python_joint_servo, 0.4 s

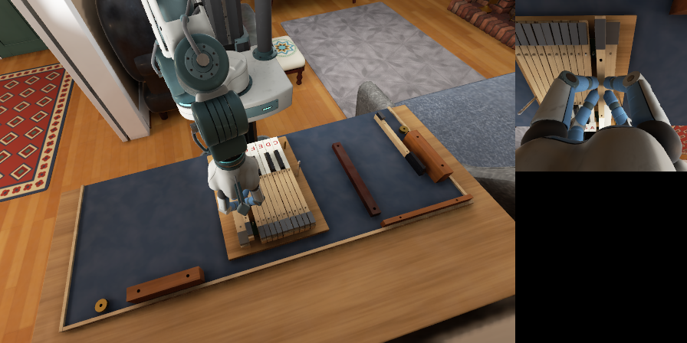R joints 40 -49 6 132 0 43 144, 466 -68 100, 0 0 -100, -72 -69 0, 17, tips 0 -18 156, 17 0 157, 0 18 156, -17 0 156. Torso joints 539. Base. Camera 751 -75 621, -55 11 -83, 29 96 -6
arm.servo_j([0.706, -0.850, 0.103, 2.296, 0.002, 0.742, 2.522])
arm.gripper.move(0.017)
arm.move_thumb(0.000, -0.018, 0.156)
arm.move_index(0.017, 0.000, 0.157)
arm.move_middle(0.000, 0.018, 0.156)
arm.move_ring(-0.017, 0.000, 0.156)
torso.move(0.539)
base.move(0.000, 0.000, 0.000)

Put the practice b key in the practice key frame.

arm.servo_j([0.703, -0.851, 0.116, 2.305, 0.005, 0.720, 2.519])
arm.gripper.move(0.002)
arm.move_thumb(0.000, 0.000, 0.147)
arm.move_index(-0.010, 0.000, 0.139)
arm.move_middle(0.000, -0.009, 0.140)
arm.move_ring(0.010, 0.000, 0.139)
